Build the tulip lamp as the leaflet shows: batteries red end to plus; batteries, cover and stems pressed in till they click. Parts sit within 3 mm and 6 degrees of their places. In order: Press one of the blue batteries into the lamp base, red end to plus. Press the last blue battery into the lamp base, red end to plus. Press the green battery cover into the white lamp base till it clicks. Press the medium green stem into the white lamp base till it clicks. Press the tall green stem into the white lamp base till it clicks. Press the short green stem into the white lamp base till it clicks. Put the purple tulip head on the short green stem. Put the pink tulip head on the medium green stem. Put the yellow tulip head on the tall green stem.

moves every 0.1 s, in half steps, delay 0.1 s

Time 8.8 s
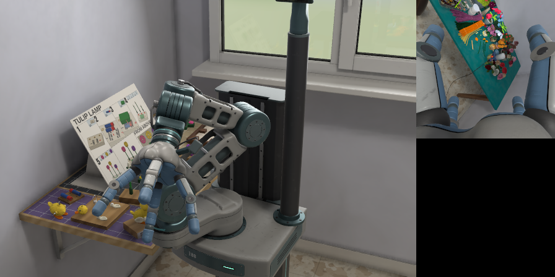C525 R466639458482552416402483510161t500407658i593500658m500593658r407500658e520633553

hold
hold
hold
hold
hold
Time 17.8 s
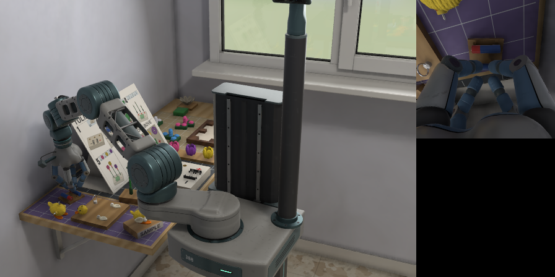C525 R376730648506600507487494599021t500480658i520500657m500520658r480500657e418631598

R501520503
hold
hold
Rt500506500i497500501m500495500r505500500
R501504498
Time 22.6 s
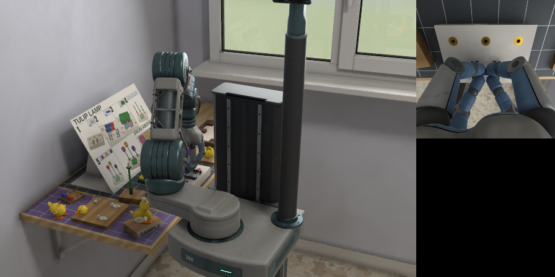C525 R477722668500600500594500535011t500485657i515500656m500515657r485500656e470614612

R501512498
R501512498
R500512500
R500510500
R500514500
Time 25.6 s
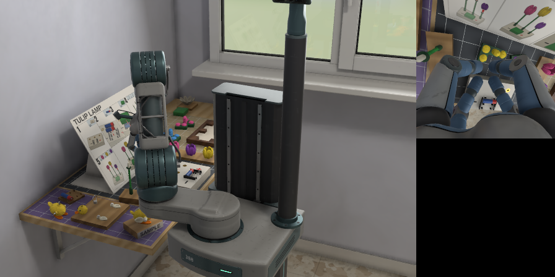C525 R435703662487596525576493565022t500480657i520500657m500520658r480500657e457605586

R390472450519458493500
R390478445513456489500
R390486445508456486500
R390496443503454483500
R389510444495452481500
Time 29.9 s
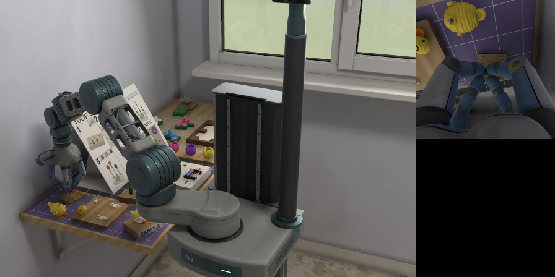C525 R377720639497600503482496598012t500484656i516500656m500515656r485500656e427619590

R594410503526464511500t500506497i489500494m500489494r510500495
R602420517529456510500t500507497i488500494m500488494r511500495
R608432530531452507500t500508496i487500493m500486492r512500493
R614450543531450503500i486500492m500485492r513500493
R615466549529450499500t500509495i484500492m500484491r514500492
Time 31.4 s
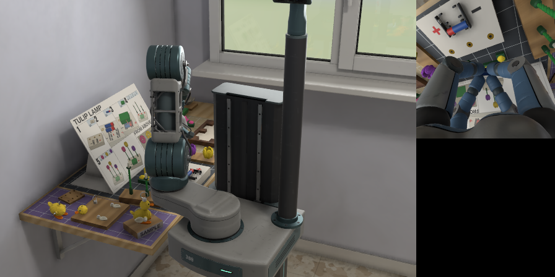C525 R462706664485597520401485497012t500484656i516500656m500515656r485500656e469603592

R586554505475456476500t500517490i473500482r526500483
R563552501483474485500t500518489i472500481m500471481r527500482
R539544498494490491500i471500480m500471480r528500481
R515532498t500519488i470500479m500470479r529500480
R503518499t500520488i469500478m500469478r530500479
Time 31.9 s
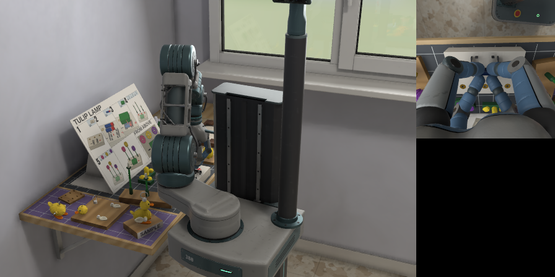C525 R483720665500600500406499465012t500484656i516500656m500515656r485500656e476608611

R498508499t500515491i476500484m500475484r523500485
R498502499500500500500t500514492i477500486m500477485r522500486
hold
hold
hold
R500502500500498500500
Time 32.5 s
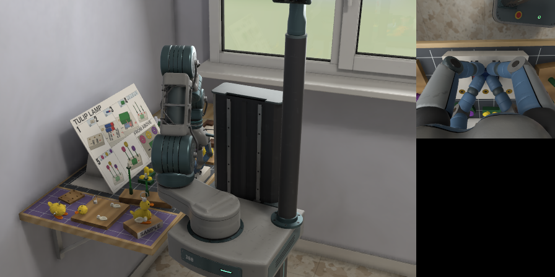C525 R483722665500600500406500465012t500484656i516500656m500515656r485500656e476609612

R500508500
R500512500
R501512498
R501510498
R500510500
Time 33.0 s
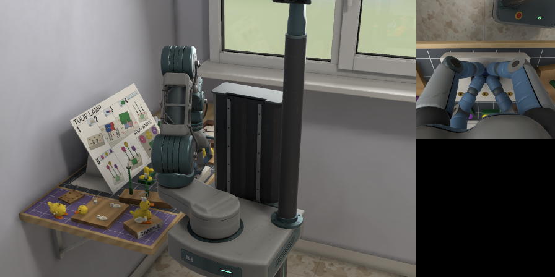C525 R483725665500600500407500464012t500484656i516500656m500515656r485500656e476609613

R500512500
R502512501
R502514501t500516491i474500483m500474483r525500484
R502516501t500520488i470500479m500469478r529500479
R500500500t500521487i468500477m500468477r531500478
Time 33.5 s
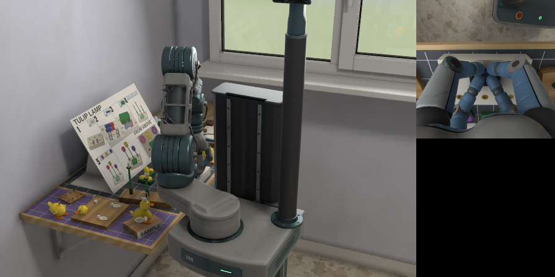C525 R483726665500600500407500464012t500484656i516500656m500515656r485500656e476610615

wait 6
R502502501t500518489i472500481m500471480r527500481
Rt500509495i485500491m500485491r514500492
Rt500499500i499500499m500500499r500500499
R502498501t500496501i504500501m500505501r495500501
R502484501t500495502i505500502m500506502r494500502
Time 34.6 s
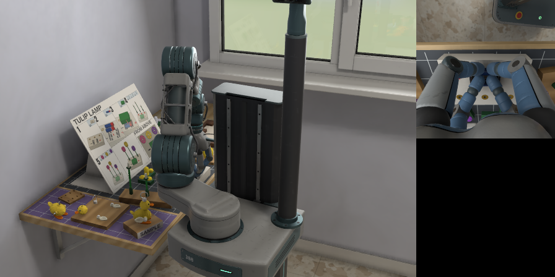C525 R483726665500600499407500464013t500484656i516500656m500515656r485500656e476610615

R497468501i505500502m500506502
R478456498504504500500t500498501i502500501m500503501r498500501
R455448496508510502500m500501500
R434436490516522508500m500499500
R419428486524534510500t500501500
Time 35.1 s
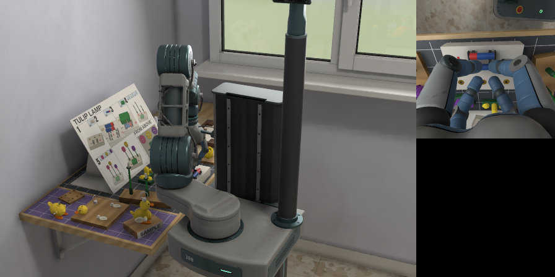C525 R477716665499600504405500469023t500479658i520500658m500521658r480500657e473607607

R411424481526542516500
R407422479524544519500
R409422477520542521500
R408424470514542523500
R409426466509540524500
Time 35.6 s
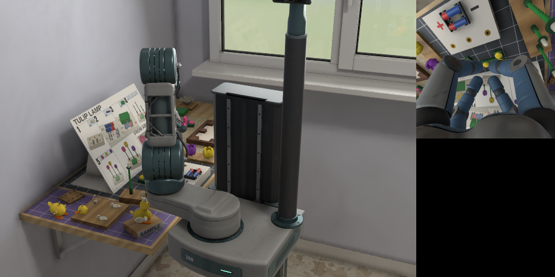C525 R451694659489595529401486509021t500480658i520500658m500520658r480500657e463601575

R407428465506538525500
R409430461502536524500
R408432458498534522500
R408434456495532523500
R409440457494528522500
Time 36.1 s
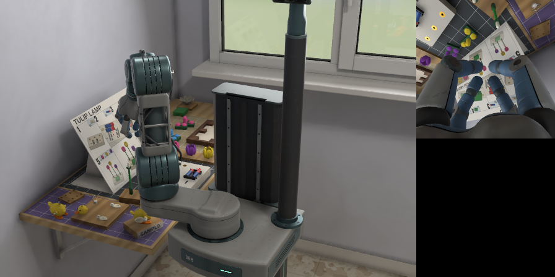C525 R429677649481592535413468536021t500480658i520500658m500520658r480500657e461601560

R416450461492520516500
R428462468494512510500
R445476476497506505500
R461486483
R479492492
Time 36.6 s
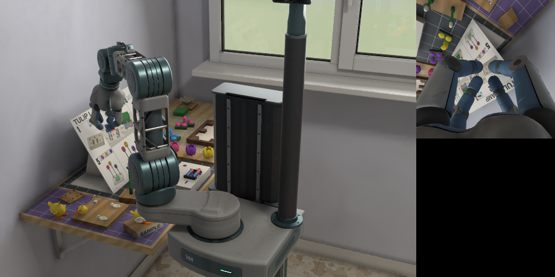C525 R410667640476591534422461550021t500480658i520500658m500520658r480500657e461601555

hold
hold
hold
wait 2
B496500500
B490500500
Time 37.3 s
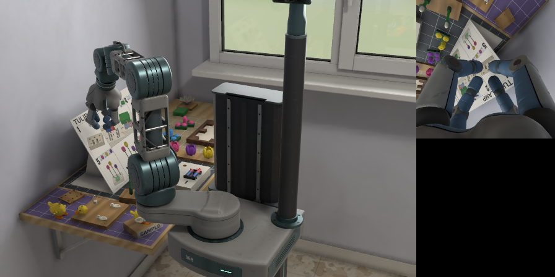C525 R409666640476591534422461550021t500480658i520500658m500520658r480500657e460601555

B483500500
B477500499
R500500500 B470500499
B463500498
B457500498
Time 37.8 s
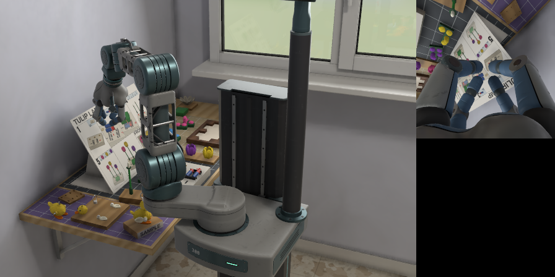C525 R414666649476591534422461549021t500480658i520500658m500520658r480500657e465601564

B452500498
B447500498
B442500498
B438500498
B435500499
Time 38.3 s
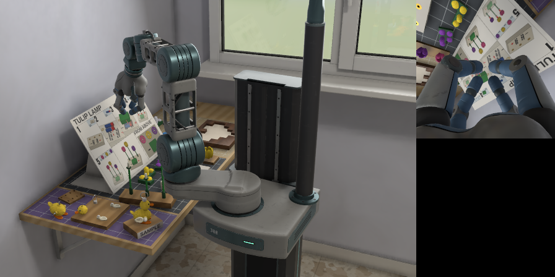C525 R428666673476591534423461550021t500480658i520500658m500520658r480500657e479601588

B433500499
B431500498
B429500498
B428500498
B428500498
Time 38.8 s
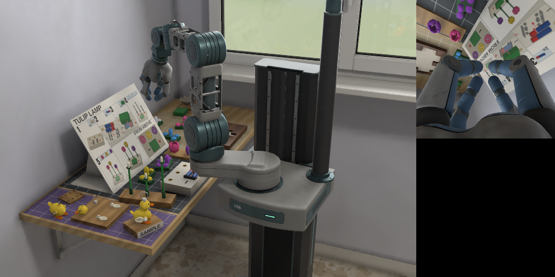C525 R447666706477591534423461550021t500480658i520500658m500520658r480500657e497601621

B429500498
B431500498
B433500498
B436500498
B439500498
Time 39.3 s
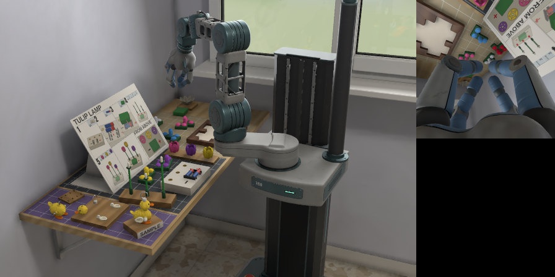C525 R467666740477591535423461551021t500480658i520500658m500520658r480500657e517601655

B443500499
B448500499
B453500499
B458500499
B464500499
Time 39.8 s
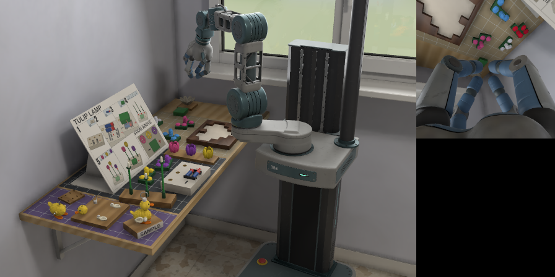C525 R483666767477591535423461551021t500480658i520500658m500520658r480500657e532601681

B470500499
B477500499
B484500500
B491500500
hold
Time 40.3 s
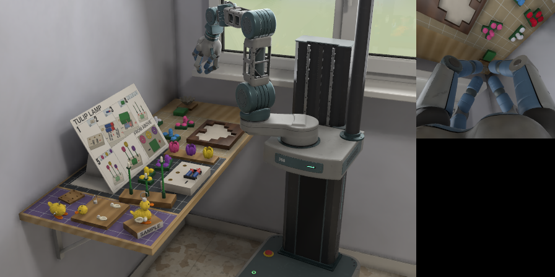C525 R491666780477591535424461552021t500480658i520500658m500520658r480500657e540601694

hold
hold
hold
hold
B500500500
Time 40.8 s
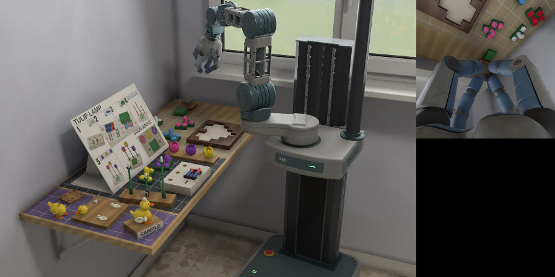C525 R491666781477591535424461552021t500480658i520500658m500520658r480500657e540601695

R498500499
R499500497 B500500498
hold
R499500497 B500500497
R497500498500498500500 B500500496
B500500495
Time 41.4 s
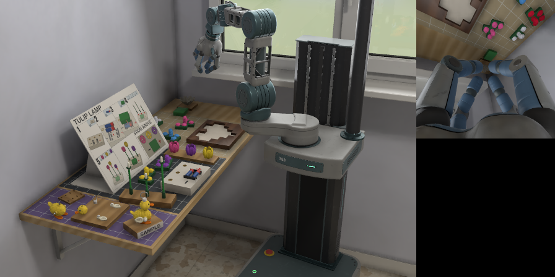C525 R491666781477591535424461552021t500480658i520500658m500520658r480500657e540601695

R498500496 B500500494
R497500493500498500500 B500500494
R495500492 B500500493
R492498493500498500500 B500500492
R492498490500498500500 B500500492
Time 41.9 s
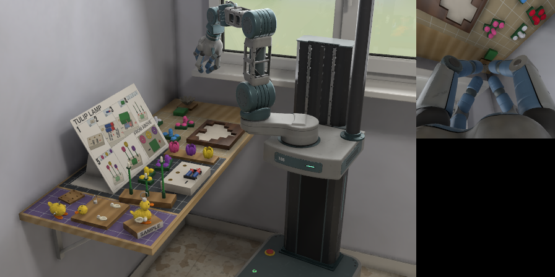C525 R492666781477591535424461552021t500480658i520500658m500520658r480500657e540601695

R490500489500496500500 B500500492
R491500488500496500500 B500500491
R491500488500496500500 B500500490
R489500487500496500500 B500500489
R489500487500496500500 B500500488
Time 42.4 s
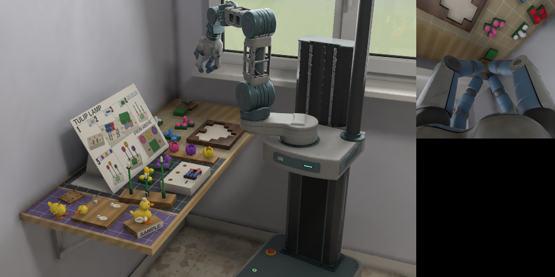C525 R492666782478591535424461553021t500480658i520500658m500520658r480500657e540601695

R489500487500496500500 B500500488
R486500485500496500500 B500500487
R485500482500494500500 B500500487
R485500482500494500500 B500500486
R485500482500494500500 B500500486
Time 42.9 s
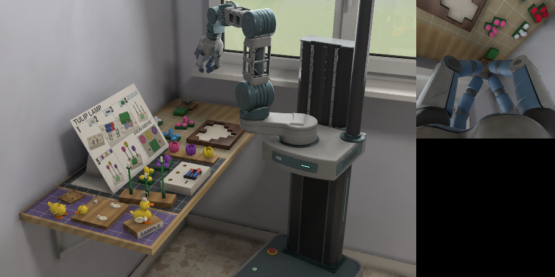C525 R493666782478591536425461553021t500480658i520500658m500520658r480500657e540601696

R484500481500494500500 B500500485
R482500480500494500500 B500500484
R482500480500494500500 B500500483
R482498480500494500500 B500500483
R481498477500494500500 B500500483
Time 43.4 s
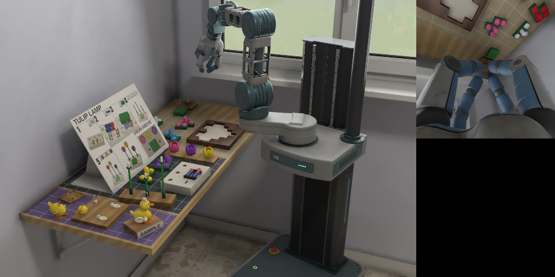C525 R493666783478591536425461553021t500480658i520500658m500520658r480500657e540601696

R482500475500492500500 B500500482
R482500475499492502500 B500500481
R480500476499492502500 B500500481
R478500475500492500500 B500500481
R476500474500492500500 B500500480
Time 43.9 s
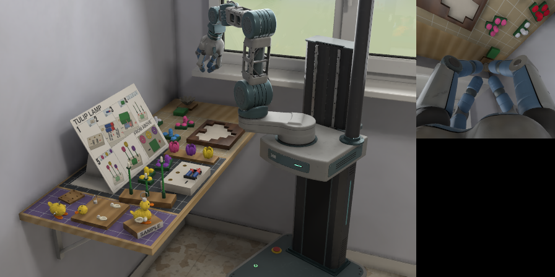C525 R494666783478591536425461554021t500480658i520500658m500520658r480500657e540602696

R477500472500492500500 B500500479
R477500472498492499500 B500500479
R475500471498492499500 B500500479
R475500471500490500500 B500500479
R475500471500490500500 B500500478
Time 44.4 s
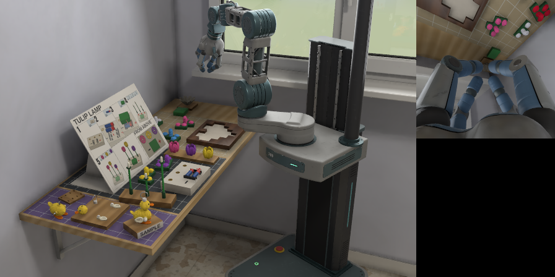C525 R494666784479591535425461554021t500480658i520500658m500520658r480500657e540602696

R475500471500492500500 B500500477
R474500470500492500500 B500500477
R475500468500490500500 B500500477
R475500468500490500500 B500500477
R473500467500490500500 B500500477
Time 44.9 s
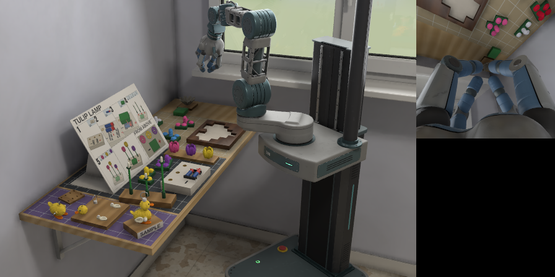C525 R494666784479591536425461554021t500480658i520500658m500520658r480500657e541602697

R472500469500490500500 B500500476
R473500467499490502500 B500500476
R473500467499490502500 B500500475
R471500466500490500500 B500500476
R471500466500490500500 B500500475
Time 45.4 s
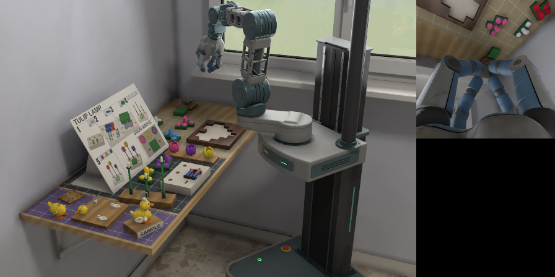C525 R494666784478591536426461554021t500480658i520500658m500520658r480500657e541602697

R471498466500488500500 B500500475
R471498466500488500500 B500500475
R471500466500490500500 B500500475
R471500464500490500500 B500500475
R470500465500490500500 B500500475
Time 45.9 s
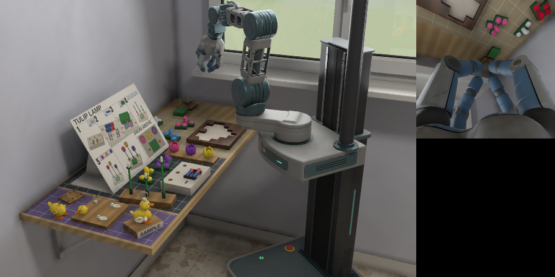C525 R494666784478591536426461554021t500480658i520500658m500520658r480500657e542603697

R471500466500488500500 B500500475
R471500466500488500500 B500500475
R472500465500490500500 B500500475
R471500464497490501500 B500500475
R470500465497490501500 B500500475
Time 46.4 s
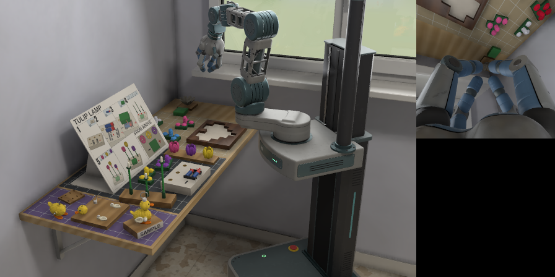C525 R494666784479591536426461554021t500480658i520500658m500520658r480500657e543603697

R471500466500488500500 B500500475
R471500464500488500500 B500500475
R471500464500490500500 B500500475
R471500466500490500500 B500500475
R471500466500490500500 B500500475
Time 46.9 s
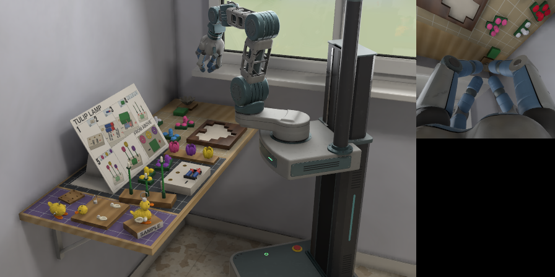C525 R494666784478591536426461554021t500480658i520500658m500520658r480500657e543604698

R471500466500490500500 B500500475
R471500466500488500500 B500500476
R471500466500488500500 B500500476
R471500466500490500500 B500500476
R471500466500490500500 B500500477
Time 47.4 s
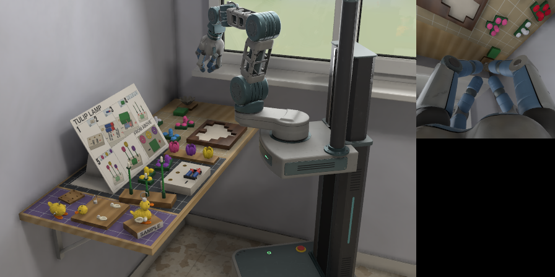C525 R494666784478591536425461554021t500480658i520500658m500520658r480500657e545604698

R471500466500490500500 B500500477
R473500467499490502500 B500500477
R473500467499490502500 B500500477
R474500470500490500500 B500500478
R473500467500490500500 B500500478
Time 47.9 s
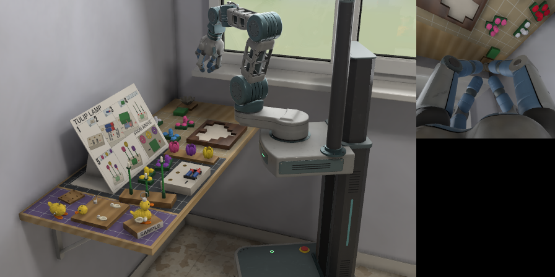C525 R494666783478591536425461554021t500480658i520500658m500520658r480500657e546605699

R475500468498490499500 B500500479
R475500471498490499500 B500500479
R474500470500490500500 B500500479
R475500471500492500500 B500500480
R475500471500492500500 B500500481
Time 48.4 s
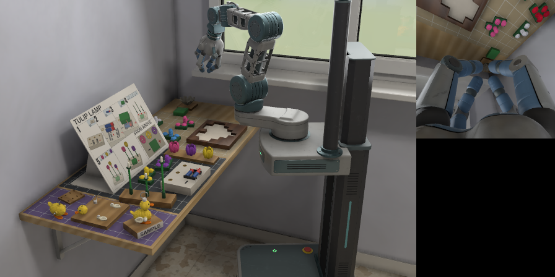C525 R493666783478591535425461553021t500480658i520500658m500520658r480500657e547605700

R477500472500492500500 B500500481
R477500472500492500500 B500500481
R479498473499492502500 B500500481
R479500473499492502500 B500500482
R480500476500492500500 B500500483
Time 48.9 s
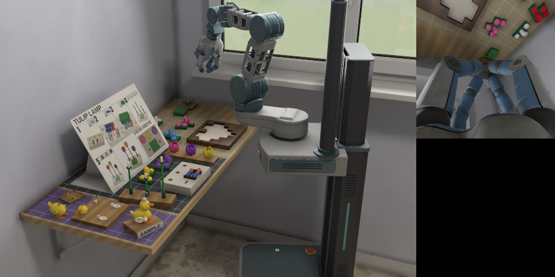C525 R493666783478591535425461553021t500480658i520500658m500520658r480500657e548606700

R478500475500492500500 B500500484
R478500475500492500500 B500500484
R481500477500492500500 B500500484
R483500478500492500500 B500500485
R483500478500494500500 B500500486
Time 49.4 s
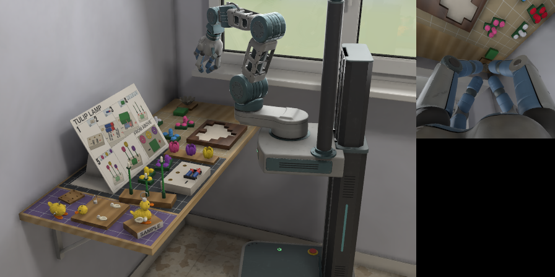C525 R492666782478591535425461553021t500480658i520500658m500520658r480500657e549606701

R483500478500494500500 B500500486
R482500480500494500500 B500500487
R484500481498494499500 B500500488
R485500482500494500500 B500500489
R485500482500494500500 B500500489
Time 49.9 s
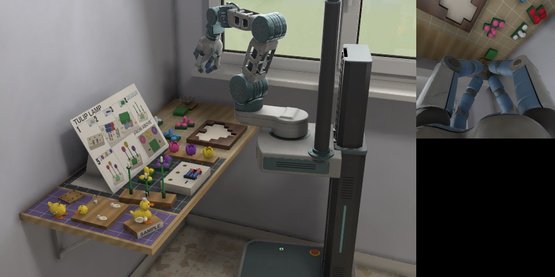C525 R492666781478591535424461552021t500480658i520500658m500520658r480500657e550606701

R487500483500494500500 B500500489
R488500486 B500500490
R489500487500496500500 B500500491
R488498486500496500500 B500500492
R489500487500496500500 B500500492
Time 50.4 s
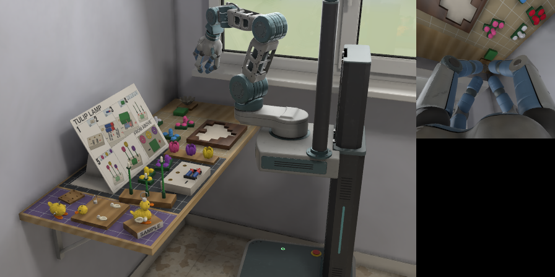C525 R492666781478591535424461552021t500480658i520500658m500520658r480500657e551606701

R490500489500496500500 B500500493
R492500490500496500500 B500500494
R492500490 B500500495
R492500490500498500500 B500500495
R494500491500496500500 B500500496
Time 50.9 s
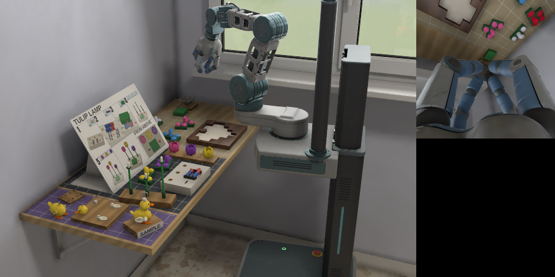C525 R491666780477591535424461551021t500480658i520500658m500520658r480500657e551606702

R494500494 B500500497
R496500495 B500500498
R496500495 B500500498
R498500496
R498500496499498502500
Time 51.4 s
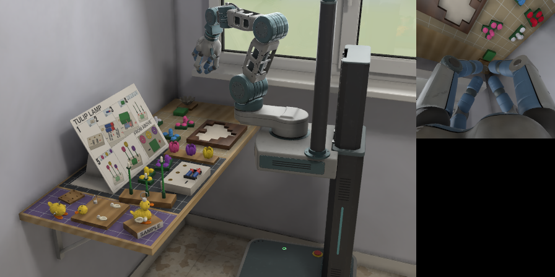C525 R490666780477591535423461551021t500480658i520500658m500520658r480500657e551606702

hold
R499498497
hold
hold
hold
